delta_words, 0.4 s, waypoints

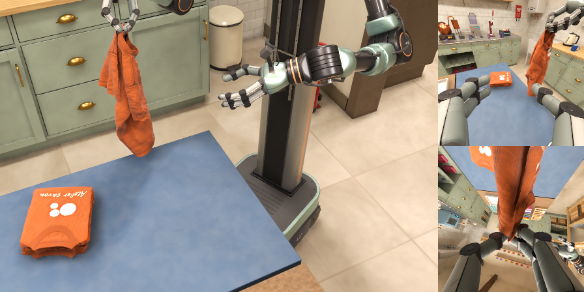R -238 649 1130, 13 61 -78, 90 27 35, 0, tips 0 -11 145, 12 1 146, -12 0 147. L 26 711 960, -94 35 6, 6 0 100, 69, tips 0 44 146, 12 -43 147, -12 -43 147. Base. Camera 1162, 0 68 73, 100 -1 0

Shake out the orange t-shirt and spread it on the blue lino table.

R left 1 down 14 tipaway 0t500528484i500478487m500478486 L right 7 down 3 near 7 tipaway 0 open 1t500500500i500500500m500500500 B500499500
